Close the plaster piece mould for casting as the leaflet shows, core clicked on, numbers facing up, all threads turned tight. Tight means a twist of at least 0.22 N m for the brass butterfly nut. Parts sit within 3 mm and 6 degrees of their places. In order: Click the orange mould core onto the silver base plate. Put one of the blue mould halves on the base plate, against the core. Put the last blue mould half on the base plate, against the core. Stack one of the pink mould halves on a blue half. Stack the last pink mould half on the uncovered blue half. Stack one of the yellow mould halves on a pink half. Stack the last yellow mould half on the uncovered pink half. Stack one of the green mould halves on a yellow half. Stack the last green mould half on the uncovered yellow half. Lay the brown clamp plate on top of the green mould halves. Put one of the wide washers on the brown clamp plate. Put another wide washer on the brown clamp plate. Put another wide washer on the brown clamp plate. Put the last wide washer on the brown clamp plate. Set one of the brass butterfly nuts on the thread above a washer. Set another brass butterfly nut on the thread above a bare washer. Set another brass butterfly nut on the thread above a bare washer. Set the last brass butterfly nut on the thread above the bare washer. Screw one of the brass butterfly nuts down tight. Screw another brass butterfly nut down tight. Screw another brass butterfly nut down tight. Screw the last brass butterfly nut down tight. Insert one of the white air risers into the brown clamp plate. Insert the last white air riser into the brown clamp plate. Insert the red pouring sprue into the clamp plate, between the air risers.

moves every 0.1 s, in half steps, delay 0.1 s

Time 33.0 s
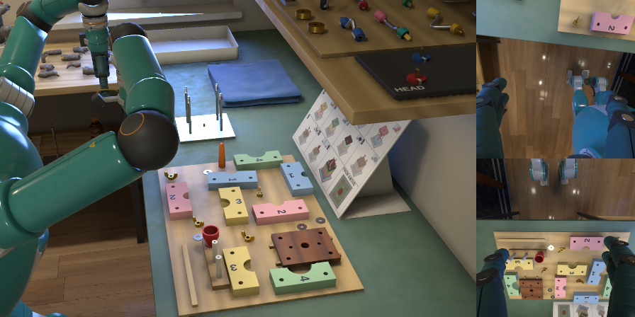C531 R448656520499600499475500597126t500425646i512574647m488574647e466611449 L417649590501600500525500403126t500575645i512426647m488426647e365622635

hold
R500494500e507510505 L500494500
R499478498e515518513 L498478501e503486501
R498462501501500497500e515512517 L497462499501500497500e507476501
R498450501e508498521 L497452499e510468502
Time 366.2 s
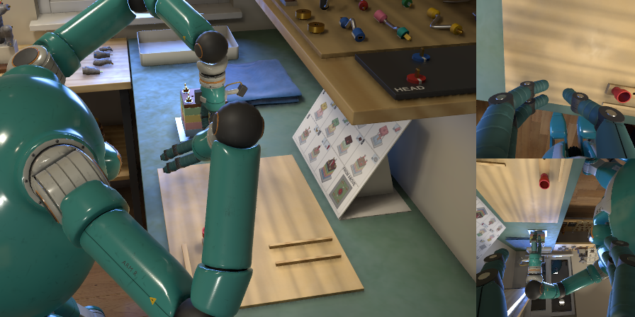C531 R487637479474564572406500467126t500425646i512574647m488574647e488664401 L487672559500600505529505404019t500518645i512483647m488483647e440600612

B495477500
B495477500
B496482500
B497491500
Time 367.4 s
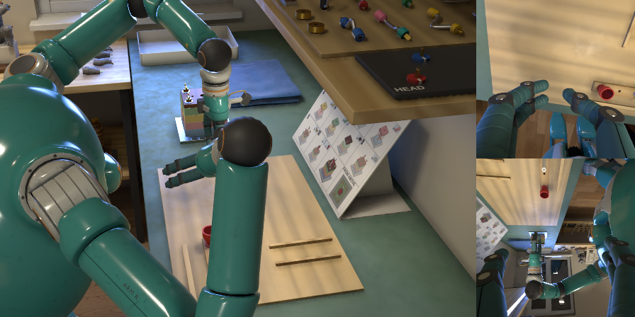C531 R489637468474564572406500467126t500425646i512574647m488574647e490664391 L489672548500600506529505404019t500518645i512483647m488483647e442600603

L503504470500508500500
L503510447500514500500
L502518428500520500500
L504526409500526500500
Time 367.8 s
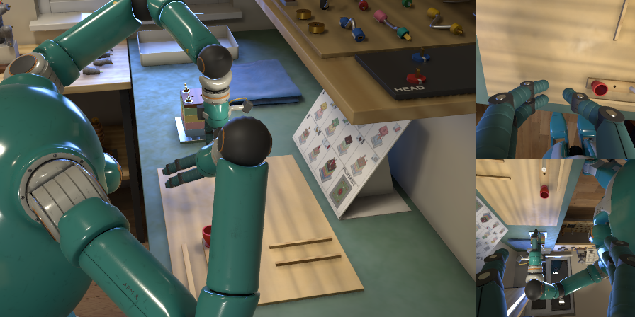C531 R489637468474564572406500467126t500425646i512574647m488574647e490664391 L489674537501600506519506402019t500518645i512483647m488483647e448601596

L504530395500528500500
L502530392498530501500e549514418
L502530392498530501500
L501530394500530500500
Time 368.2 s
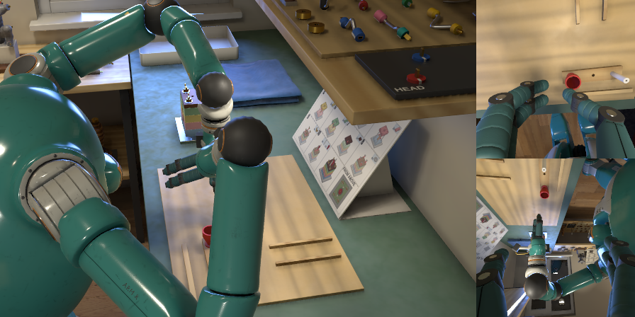C531 R489637468474564572406500467126t500425646i512574647m488574647e491664391 L490681514501600506496506400019t500518645i512483647m488483647e460605577

L501530394500530500500
L502532396498528501500
L503534403498526501500
L503532420497522499500
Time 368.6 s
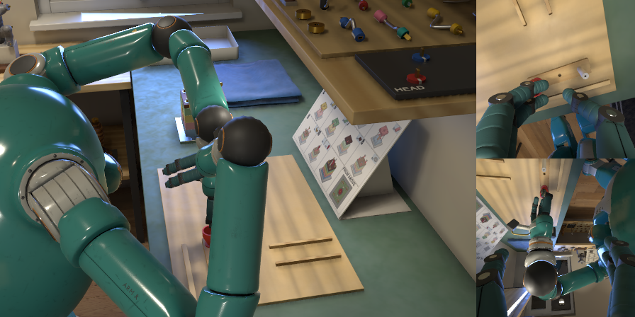C531 R489637468474564572406500467126t500425646i512574647m488574647e491664391 L490688491501600505475506403019t500518645i512483647m488483647e466612557

L500530442499516498500
L500524469499508498500
L500516487500504500500
L501508497
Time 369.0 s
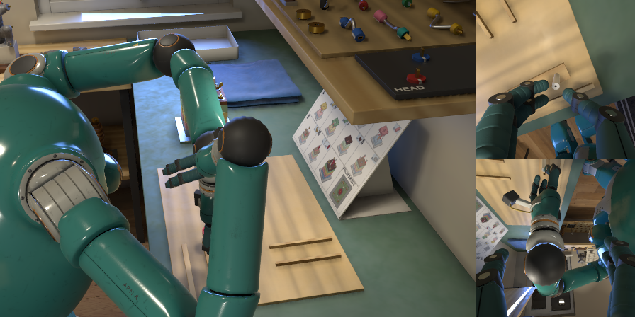C531 R489637468474564572406500467126t500425646i512574647m488574647e490664391 L490693483502600505467506406019t500518645i512483647m488483647e467616549

hold
hold
hold
L502514499
L501530497497500499500
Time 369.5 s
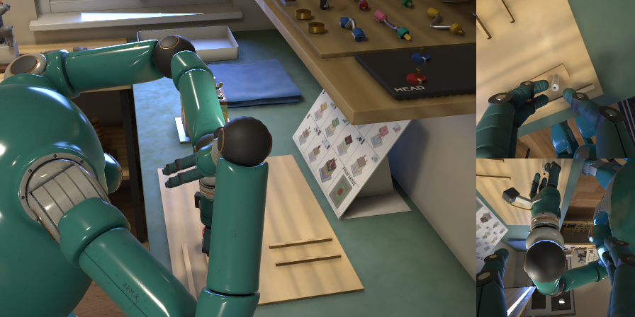C531 R489637468474564573406500467126t500425646i512574647m488574647e490664391 L491694483502600505467505406019t500518645i512483647m488483647e467617549

L499532498
L500524500
L500514500e500502496
hold
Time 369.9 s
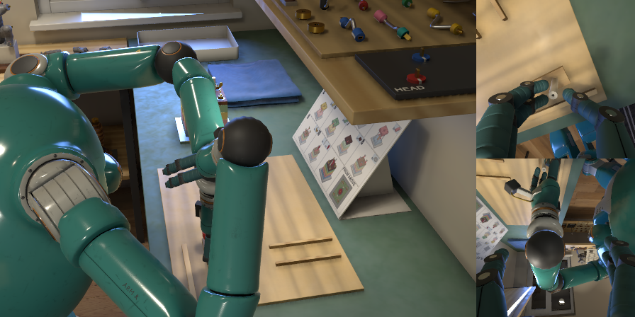C531 R489637468474564573406500467126t500425646i512574647m488574647e490664391 L491700482502600504467504406019t500518645i512483647m488483647e468620549

hold
Lt500496500i500504500m500505500
Lt500495500i500505500
Lt500495500i500505500m500506500
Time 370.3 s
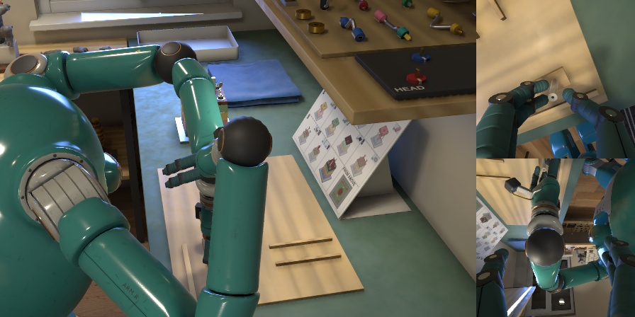C531 R489637468474564572406500467126t500425646i512574647m488574647e490664391 L491700482502600504467505406015t500517645i512484647m488485647e468620548

Lt500495500i500505500m500506500
Lt500495500i500505500m500506500
Lt500495500i500505500m500506500
Lt500500499i500505500m500501499
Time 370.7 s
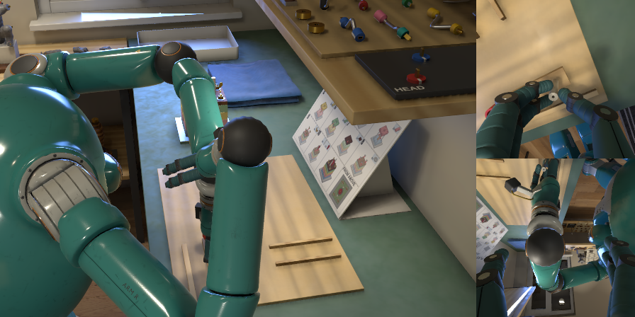C531 R489637468474564573406500467126t500425646i512574647m488574647e490664391 L491700482502600504467505406004t500511646i512490647m488490647e468620548

Lt500499500i500503500m500503499
Lt500495498i500502499m500505498
Lt500493498
L500498500t500495498
